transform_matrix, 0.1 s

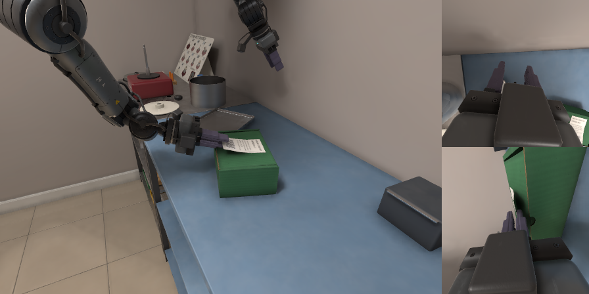R 162 -35 106, 96 11 -26, -26 -3 -97, 9. L 352 337 233, 50 16 -85, 24 -97 -4, 44. Base. Camera 182 -647 425, -4 88 -48, 100 3 -2
right matrix: 0.119 -0.256 0.959 0.162 -0.993 -0.033 0.114 -0.035 0.003 -0.966 -0.258 0.106; gripper: 0.009
left matrix: 0.831 0.243 0.500 0.352 0.189 -0.969 0.156 0.337 0.523 -0.035 -0.852 0.233; gripper: 0.044
base: 0.000 0.000 0.000

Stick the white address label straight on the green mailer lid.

right matrix: 0.118 -0.258 0.959 0.145 -0.993 -0.033 0.114 -0.038 0.002 -0.965 -0.260 0.107
left matrix: 0.831 0.243 0.500 0.352 0.189 -0.969 0.156 0.336 0.523 -0.035 -0.852 0.233
